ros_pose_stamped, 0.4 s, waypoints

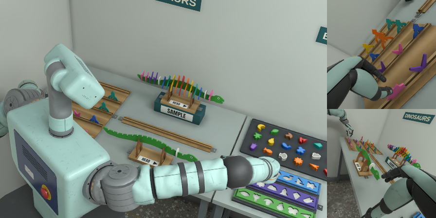R 499 -235 172, -32 32 -89, 41 89 17, 81, tips 13 -10 103, 18 89 104, 3 90 105. L 251 528 76, 0 -1 -100, -92 -40 0, 6, tips 13 -25 105, 13 -53 106, 5 -36 62. Base. Camera -416 -812 1354, 54 53 -65, 74 -67 7
right_pose: {position: {x: 0.4992, y: -0.2348, z: 0.1721}, orientation: {x: -0.191, y: -0.954, z: -0.128, w: 0.192}}
right_gripper: {position: 0.0806}
right_thumb: {thumb_x: 0.0126, thumb_y: -0.0104, thumb_z: 0.1033}
right_index: {index_x: 0.0178, index_y: 0.0890, index_z: 0.1043}
right_middle: {middle_x: 0.0034, middle_y: 0.0896, middle_z: 0.1053}
left_pose: {position: {x: 0.2513, y: 0.5280, z: 0.0757}, orientation: {x: 0.836, y: -0.548, z: 0.003, w: 0.003}}
left_gripper: {position: 0.0065}
left_thumb: {thumb_x: 0.0128, thumb_y: -0.0254, thumb_z: 0.1046}
left_index: {index_x: 0.0127, index_y: -0.0526, index_z: 0.1057}
left_middle: {middle_x: 0.0055, middle_y: -0.0364, middle_z: 0.0622}
base: {forward: 0.0000, left: 0.0000, turn_left: 0.000}

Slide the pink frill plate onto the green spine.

right_pose: {position: {x: 0.4993, y: -0.2353, z: 0.1720}, orientation: {x: -0.191, y: -0.955, z: -0.129, w: 0.189}}
right_thumb: {thumb_x: 0.0126, thumb_y: -0.0103, thumb_z: 0.1033}
left_pose: {position: {x: 0.2465, y: 0.5374, z: 0.0717}, orientation: {x: 0.843, y: -0.537, z: 0.000, w: -0.002}}
left_thumb: {thumb_x: 0.0129, thumb_y: -0.0254, thumb_z: 0.1046}
left_index: {index_x: 0.0125, index_y: -0.0527, index_z: 0.1057}
left_middle: {middle_x: 0.0054, middle_y: -0.0364, middle_z: 0.0622}
base: {forward: 0.0004, left: 0.0002, turn_left: 0.000}
